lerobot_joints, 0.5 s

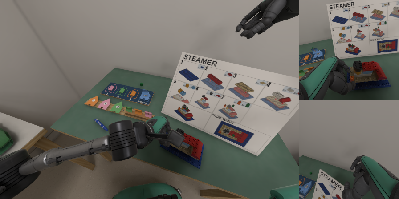R joints 120 85 -72 108 90 -79 61, 517 -349 348, 21 45 -87, 91 -42 0, 25, tips 16 19 106, 16 75 107, 6 43 74, -10 40 66, -22 39 60. L joints 55 27 -70 136 29 -77 78, 325 -114 61, -19 -45 -87, -92 38 1, 16, tips 15 -25 124, 15 -69 125, 7 -43 74, -10 -40 65, -21 -39 59. Torso joints 170. Base. Head -8 34. Camera 183 -12 432, 68 -11 -73, -13 -99 3
{"right_j1.pos": 120.3, "right_j2.pos": 84.6, "right_j3.pos": -71.9, "right_j4.pos": 108.4, "right_j5.pos": 90.1, "right_j6.pos": -78.6, "right_j7.pos": 60.6, "right_grip.pos": 26, "right_thumb_x.pos": 16.3, "right_thumb_y.pos": 19.5, "right_thumb_z.pos": 106.4, "right_index_x.pos": 16.3, "right_index_y.pos": 74.5, "right_index_z.pos": 107.4, "right_middle_x.pos": 6.3, "right_middle_y.pos": 43.5, "right_middle_z.pos": 74.1, "right_ring_x.pos": -9.8, "right_ring_y.pos": 40.0, "right_ring_z.pos": 65.9, "right_little_x.pos": -21.5, "right_little_y.pos": 39.0, "right_little_z.pos": 59.7, "left_j1.pos": 54.7, "left_j2.pos": 27.5, "left_j3.pos": -69.6, "left_j4.pos": 136.3, "left_j5.pos": 28.5, "left_j6.pos": -77.3, "left_j7.pos": 77.8, "left_grip.pos": 17, "left_thumb_x.pos": 15.0, "left_thumb_y.pos": -25.1, "left_thumb_z.pos": 124.4, "left_index_x.pos": 14.9, "left_index_y.pos": -69.3, "left_index_z.pos": 125.4, "left_middle_x.pos": 6.6, "left_middle_y.pos": -43.0, "left_middle_z.pos": 73.7, "left_ring_x.pos": -9.9, "left_ring_y.pos": -40.0, "left_ring_z.pos": 65.3, "left_little_x.pos": -21.2, "left_little_y.pos": -39.3, "left_little_z.pos": 59.3, "t1.pos": 169.9, "forward.pos": 0.0, "left.pos": 0.0, "turn_left.pos": 0.0, "pan.pos": -7.9, "tilt.pos": 34.0}

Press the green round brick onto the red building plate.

{"right_j1.pos": 120.2, "right_j2.pos": 84.7, "right_j3.pos": -72.0, "right_j4.pos": 108.5, "right_j5.pos": 90.1, "right_j6.pos": -78.4, "right_j7.pos": 60.6, "right_grip.pos": 26, "right_thumb_x.pos": 16.4, "right_thumb_y.pos": 19.8, "right_thumb_z.pos": 106.1, "right_index_x.pos": 16.5, "right_index_y.pos": 74.9, "right_index_z.pos": 107.3, "right_middle_x.pos": 6.3, "right_middle_y.pos": 43.5, "right_middle_z.pos": 73.8, "right_ring_x.pos": -9.9, "right_ring_y.pos": 39.9, "right_ring_z.pos": 65.9, "right_little_x.pos": -20.9, "right_little_y.pos": 38.9, "right_little_z.pos": 59.0, "left_j1.pos": 63.8, "left_j2.pos": 25.5, "left_j3.pos": -58.6, "left_j4.pos": 124.0, "left_j5.pos": 47.8, "left_j6.pos": -77.4, "left_j7.pos": 68.5, "left_grip.pos": 19, "left_thumb_x.pos": 14.6, "left_thumb_y.pos": -24.1, "left_thumb_z.pos": 124.4, "left_index_x.pos": 14.5, "left_index_y.pos": -70.2, "left_index_z.pos": 125.3, "left_middle_x.pos": 6.6, "left_middle_y.pos": -43.0, "left_middle_z.pos": 73.8, "left_ring_x.pos": -10.0, "left_ring_y.pos": -40.0, "left_ring_z.pos": 65.4, "left_little_x.pos": -20.9, "left_little_y.pos": -39.4, "left_little_z.pos": 59.4, "t1.pos": 170.4, "forward.pos": 0.0, "left.pos": 0.1, "turn_left.pos": 0.0, "pan.pos": -7.9, "tilt.pos": 34.1}
